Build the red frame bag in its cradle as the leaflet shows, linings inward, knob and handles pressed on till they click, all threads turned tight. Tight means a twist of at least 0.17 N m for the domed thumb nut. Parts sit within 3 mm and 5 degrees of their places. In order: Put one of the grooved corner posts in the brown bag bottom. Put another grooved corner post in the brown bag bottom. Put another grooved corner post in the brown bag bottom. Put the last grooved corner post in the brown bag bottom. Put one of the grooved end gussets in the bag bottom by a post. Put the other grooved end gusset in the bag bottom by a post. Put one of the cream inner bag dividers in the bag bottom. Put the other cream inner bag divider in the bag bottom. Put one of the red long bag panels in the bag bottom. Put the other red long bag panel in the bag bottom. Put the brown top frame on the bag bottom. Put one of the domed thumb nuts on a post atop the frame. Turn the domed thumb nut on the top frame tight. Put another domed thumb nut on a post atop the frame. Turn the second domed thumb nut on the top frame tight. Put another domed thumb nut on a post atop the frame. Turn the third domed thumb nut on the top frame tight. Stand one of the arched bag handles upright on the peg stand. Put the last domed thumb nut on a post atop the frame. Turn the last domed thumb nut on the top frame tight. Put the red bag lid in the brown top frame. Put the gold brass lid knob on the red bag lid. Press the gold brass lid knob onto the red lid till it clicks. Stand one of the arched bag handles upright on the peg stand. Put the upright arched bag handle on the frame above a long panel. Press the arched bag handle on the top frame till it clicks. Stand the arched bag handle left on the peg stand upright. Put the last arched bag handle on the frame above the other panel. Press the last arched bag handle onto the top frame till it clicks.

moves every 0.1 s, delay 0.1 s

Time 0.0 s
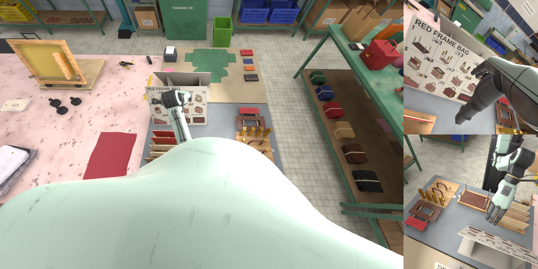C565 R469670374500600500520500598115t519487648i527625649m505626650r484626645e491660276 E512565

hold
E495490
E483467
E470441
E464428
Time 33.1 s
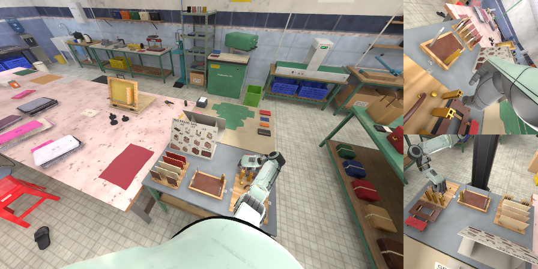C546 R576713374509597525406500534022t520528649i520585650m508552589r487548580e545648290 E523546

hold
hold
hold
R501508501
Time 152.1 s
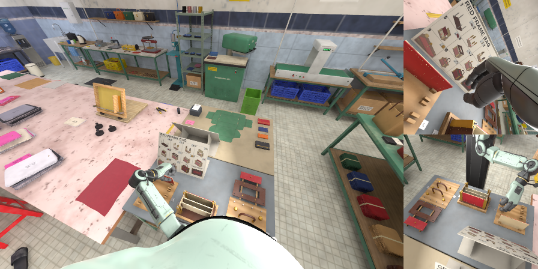C546 R443709360535594499533489594022t519536649i531576650m508577650r487549580e475662271 E523546

R456511526501498505500
R470517518501499504500
R485521509501499503500
R495520503
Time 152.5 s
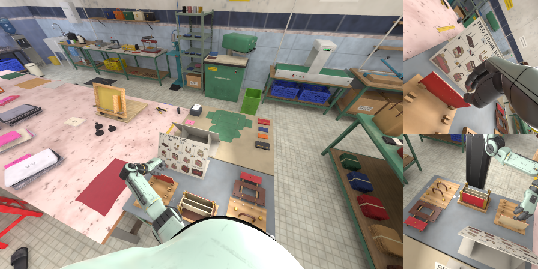C546 R427715370530595500532490594022t519536649i531576650m508577650r487549580e465655280 E523546

R500514500
R502507499
hold
hold
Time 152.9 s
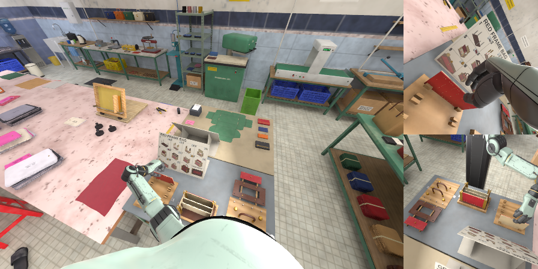C546 R426720370529596501532490594022t519536649i531576650m508577650r487549580e464655280 E523546

hold
hold
R500500500
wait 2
R500508500500500501500t500502500i500498500m500498500
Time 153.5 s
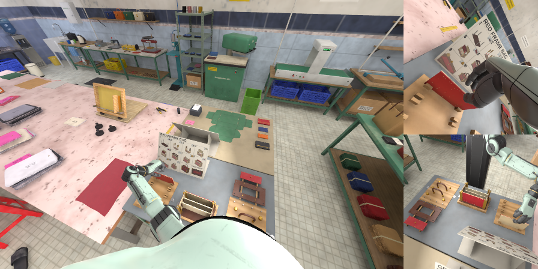C546 R426720370528596501532490594022t519536649i531576650m508577650r487549580e465655280 E523546

R499516500t500505500i500494500m500495500
R500517500t500505500m500495500
R500513500t500505500i500494500m500495500
R500507500t500504500i500494500m500495500
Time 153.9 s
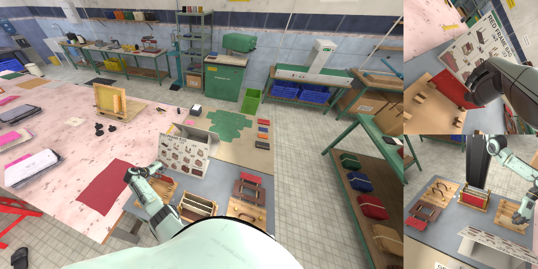C546 R426727370528596501532490594011t519541649i531570650m508572650r487549580e464654281 E523546

Rt500504500i500494500m500495500
Rt500504500i500494500m500495500
R501500499t500504500i500495500m500494500
Rt500499500i499498499m500494500
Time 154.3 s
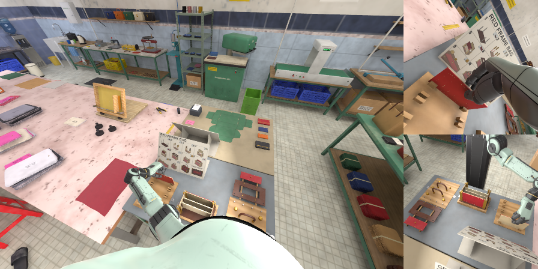C546 R425727370528596501532490594003t520544649i532565651m508566650r487549580e464654281 E523546

Rt500506498i499496498m500498499r500500499
R500499500t501512496i498494497m499497497r500500496
R500492500t502518494i498493497m499497496
R500484500m499495497r500500496
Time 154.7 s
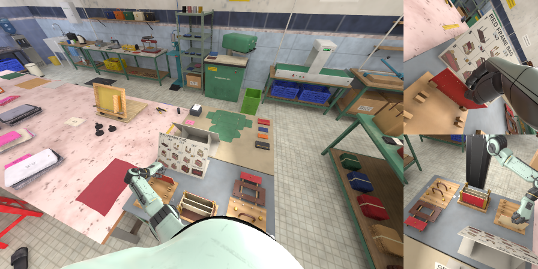C546 R425726370528596501532490594000t519545648i531564650m508565649r487549576e464654280 E523546

R500478500i498491497r500500497
R501474499m500494497r500500497
R505466495r500500497
R510460490r500501497
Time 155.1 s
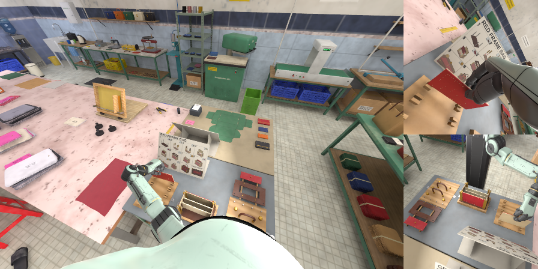C546 R426714369527596501532490594000t519545648i531564650m508565649r487549573e466656278 E523546

R517461483
R522464477i498492497r500501497
R526468473500501500500
R530471469
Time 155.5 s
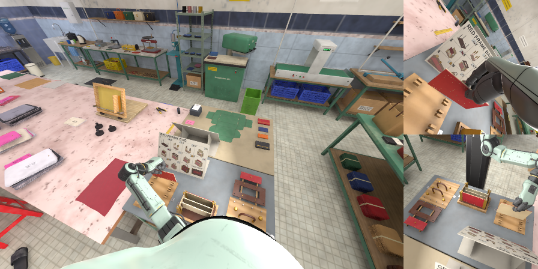C546 R435698360526596502532490594000t519545648i531564650m509565649r487550569e475662270 E523546

R533474466r500501498
R535475463
R538477460499500500500
R539481459
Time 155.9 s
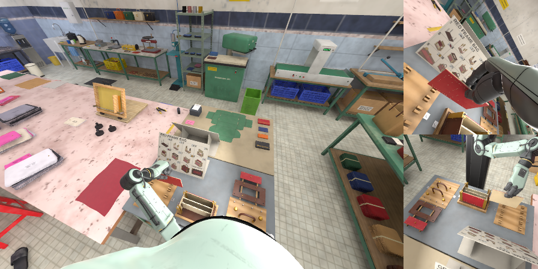C546 R450686344525597502532490594000t519545648i531564650m509565649r487551568e487668258 E523546

R540484458500501500500
R541489458
R541493457
R541497457
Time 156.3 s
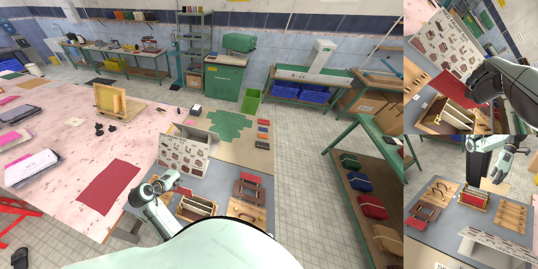C546 R468681325524597503532489594000t519545648i531564650m509565649r487551567e503670242 E523546

R541501457499501500500
R539507460
R534512466
R521518478
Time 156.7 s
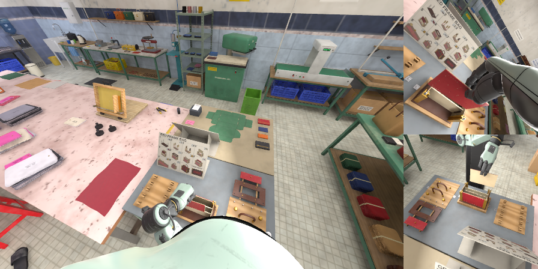C546 R484684308524597502533490594000t519545648i531564650m509565649r487551567e523667225 E523546

R509521490
R502519497
R500514500
hold
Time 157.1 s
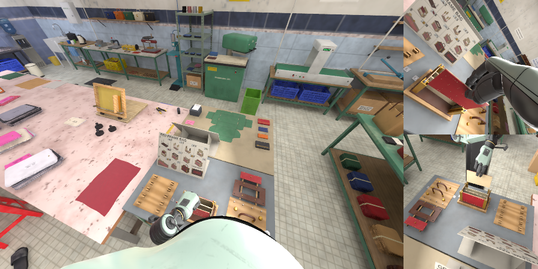C546 R487692305524597502533490594000t519545648i531564650m509565649r487551567e529665220 E523546

R501501499
hold
hold
hold
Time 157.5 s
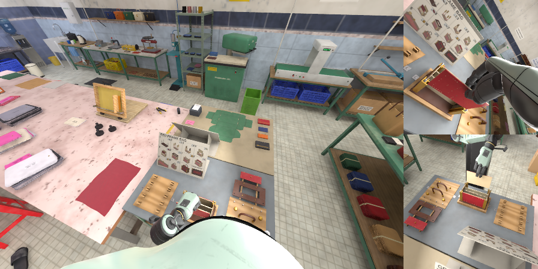C546 R487692305524597502533490594000t519545648i531564650m509565649r487551567e529665220 E523546

hold
hold
hold
R500500501501501501500
hold
